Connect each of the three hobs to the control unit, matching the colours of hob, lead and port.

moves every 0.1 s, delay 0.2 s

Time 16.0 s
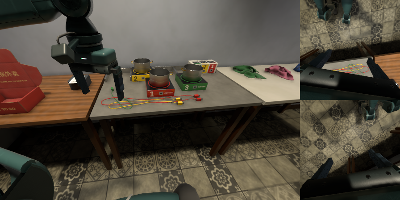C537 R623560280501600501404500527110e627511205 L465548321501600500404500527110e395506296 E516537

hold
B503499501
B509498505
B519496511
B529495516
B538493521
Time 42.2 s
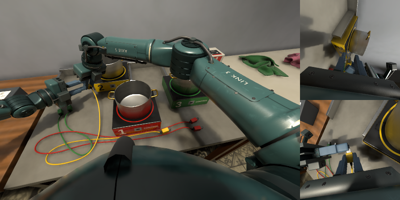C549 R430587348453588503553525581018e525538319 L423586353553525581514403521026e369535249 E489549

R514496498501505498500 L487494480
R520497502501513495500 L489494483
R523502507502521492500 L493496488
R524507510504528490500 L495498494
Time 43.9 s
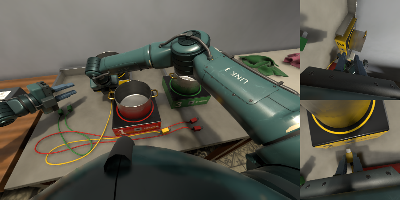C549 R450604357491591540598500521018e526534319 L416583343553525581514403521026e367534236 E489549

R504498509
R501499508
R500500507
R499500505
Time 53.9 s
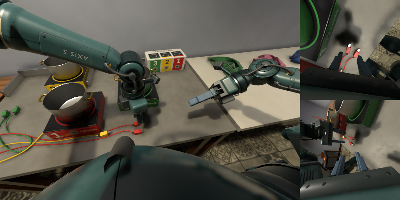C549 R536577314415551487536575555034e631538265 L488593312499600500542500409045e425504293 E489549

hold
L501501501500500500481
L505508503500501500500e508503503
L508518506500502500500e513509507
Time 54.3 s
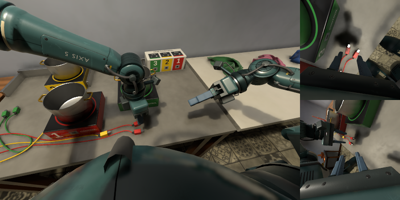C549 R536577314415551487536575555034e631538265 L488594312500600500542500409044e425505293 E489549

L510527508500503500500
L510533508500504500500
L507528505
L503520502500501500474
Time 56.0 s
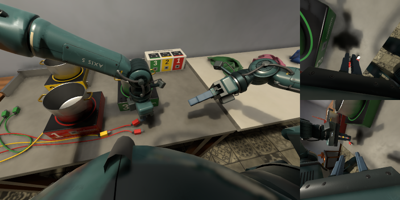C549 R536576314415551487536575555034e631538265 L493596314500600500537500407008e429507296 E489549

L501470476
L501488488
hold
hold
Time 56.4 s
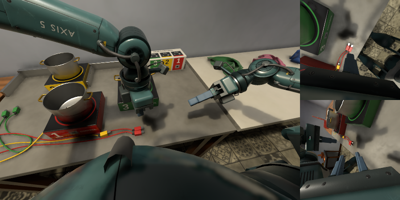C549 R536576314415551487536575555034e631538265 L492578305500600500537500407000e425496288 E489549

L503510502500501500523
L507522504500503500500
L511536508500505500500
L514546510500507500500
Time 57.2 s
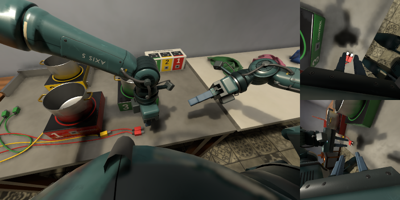C549 R536576314415551487536575555034e631538265 L498597309499600499529500404023e434507296 E489549

L495515499e501503501
L491507497
L488502497
L488500497
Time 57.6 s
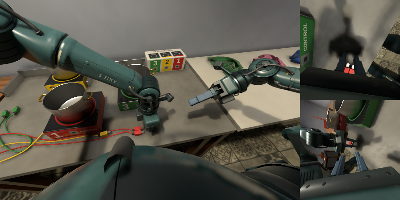C549 R536576314415551487536575555034e631538265 L499609310500600500526500403023e437514299 E489549

L493500498
hold
hold
L499500500500500500477
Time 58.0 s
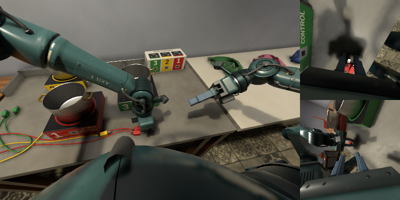C549 R536576314415551487536575555034e631538265 L494610309500600500526500404023e434512298 E489549

hold
hold
hold
hold
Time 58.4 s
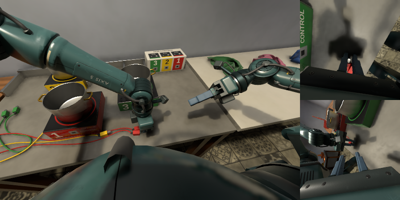C549 R536576314415551487536575555034e631538265 L494610308500600500526500404010e434512298 E489549

hold
L500498500
L500492500
L500483500
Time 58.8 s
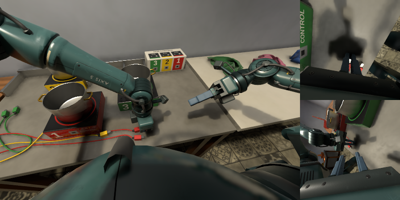C549 R536576314415551487536575555034e631538265 L494610309500600500526500404007e434512298 E489549

L499475499
L498469498
L496466497
L496468496
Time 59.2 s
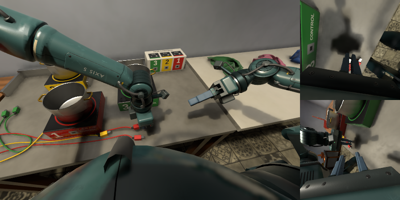C549 R536576314415551487536575555034e631538265 L494602308500600501526500404007e432509297 E489549

L496474496
L497480497
L498489499
hold
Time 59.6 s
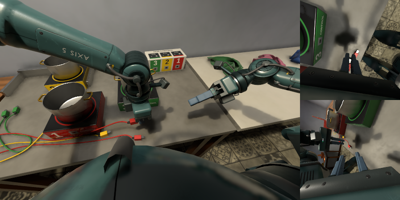C549 R536576314415551487536575555034e631538265 L492589307500600500526500404007e427502293 E489549

hold
hold
hold
L503494491
L507488480e507487494
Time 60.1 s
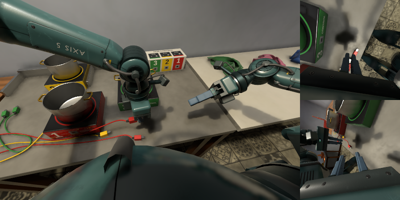C549 R536576314415551487536575555034e631538265 L492587306500600500526500404007e426501292 E489549

L515485471500500501500
L524487468
L534499479
L542512495
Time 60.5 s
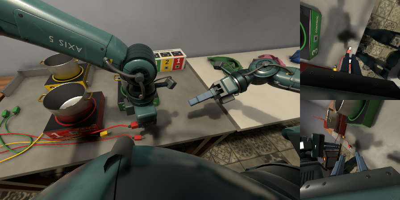C549 R536576314415551487536575555034e631538265 L497583297500600500526500404007e429497290 E489549

L546518510
L544515520
L538507531
L532500539
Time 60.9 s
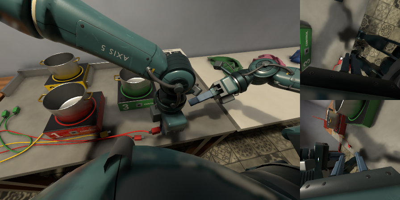C549 R536576314415551487536575555034e631538265 L514587297499600500526500404007e445499293 E489549

L525495540
R499501498 L520494536500503500500
R502507498 L511496523500515502500
R511513503 L504499509505532498500e498501501
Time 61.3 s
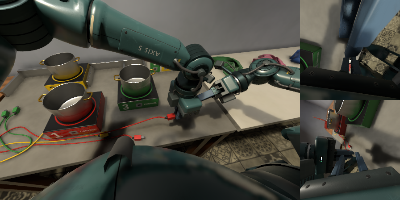C549 R536576314414550486535576555034e631538265 L527586312501600502525502403007e456506296 E489549

R512520505 L499498503508540497500
R508525504 L498499502508541498500
R499522502 L499500502508542499500
R492513500 L499500501509541500500
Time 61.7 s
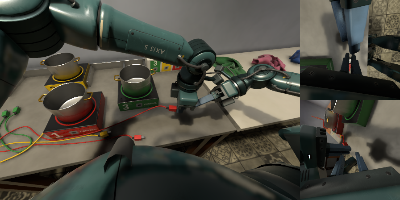C549 R540583315415551487536575555034e632538265 L529586316504600508480508402007e458509297 E489549

R493505499 L499500500510541501500
L499501501510541502500
R500500500 L499501501510540503500
L499501501511541504500e492496499
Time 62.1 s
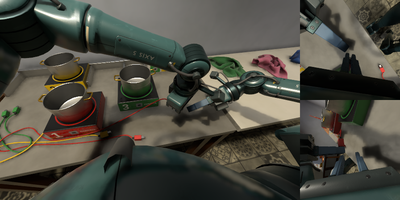C549 R538588316415551487536575555034e631539268 L528586316510598517428519433007e453510297 E489549

L499501501512540505500
L499501501513540506500
L499501501513539507500
L499502501514539508500
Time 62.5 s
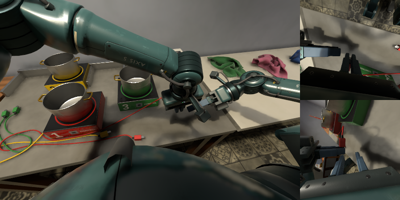C549 R538588316415551487536575555034e631539268 L528587317516595526402519489007e450509298 E489549

L499502500514539509500
L499501500515538510500
L499501501516538511500
L499501501516537511500e501490495
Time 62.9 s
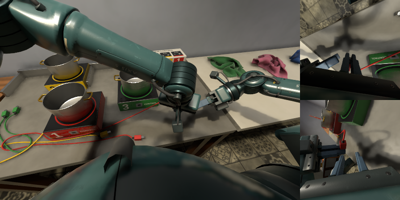C549 R538588316415551487536575555034e631539268 L527587317521591535412503547007e447508297 E489549

L499501501516537512500
L499501501517536513500
L499502501517535514500
L499502501518535515500
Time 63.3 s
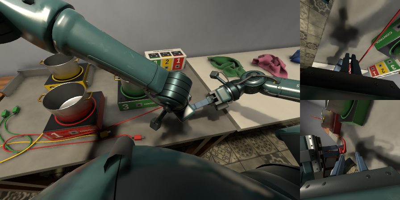C549 R538588316415551487536575555034e631539267 L527587317527586543450474583007e447504295 E489549

L499503498518535516500
L499505497518534517500
L498506498518532516500
L497508499516528514500
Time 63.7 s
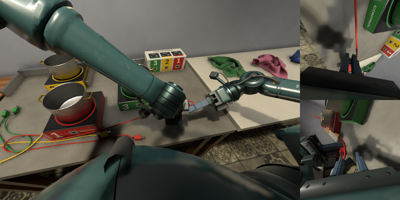C549 R538588315415551486536575555034e631539268 L526588318532580551503445584009e449499293 E489549

L495510503511518510500
L496510503505508505500
hold
hold
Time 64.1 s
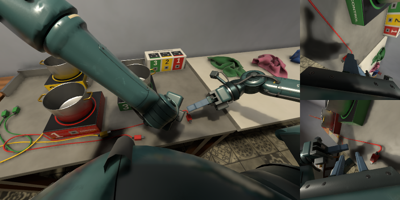C549 R538587316415551487536575555034e631539268 L525591319536575555539434564000e453497291 E489549

L500500500
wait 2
E514500
E540500
E568500
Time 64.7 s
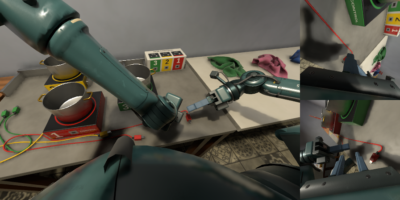C549 R538588316415551487536575555034e631539267 L525592319536575555540434564000e453498292 E489549

E584500
E577500
E550500
hold
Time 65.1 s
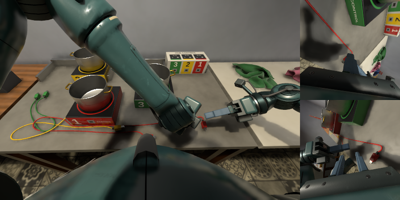C549 R555588305414551506548575546034e636539238 L543592311547575546553434553000e467498301 E501549

hold
hold
hold
hold
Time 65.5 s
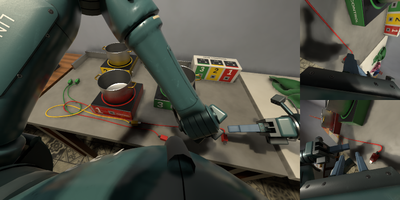C549 R567588295416551521555575537034e635539214 L556592303554575537561434543000e480498305 E511549

hold
R500489500
R500479500
R500476500
R500479500
